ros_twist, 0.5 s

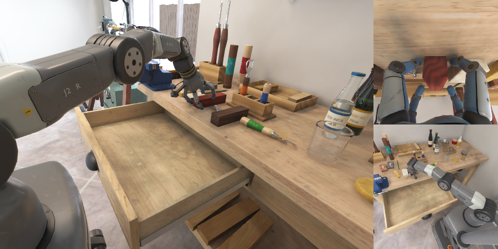R 620 277 911, 57 0 -82, 59 70 41, 74, tips 0 -44 123, 44 0 123, 0 44 123, -44 0 123. Camera 132 -266 1177, 54 70 -47, 81 -58 7

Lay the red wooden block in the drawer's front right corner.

twist: {linear: {x: -0.001, y: 0.000, z: -0.013}, angular: {x: 0.00, y: 0.00, z: 0.00}}
gripper: {position: 0.039}
thumb: {thumb_x: 0.000, thumb_y: 0.034, thumb_z: -0.001}
index: {index_x: -0.035, index_y: 0.000, index_z: -0.001}
middle: {middle_x: 0.000, middle_y: -0.035, middle_z: -0.001}
ring: {ring_x: 0.035, ring_y: 0.000, ring_z: -0.002}
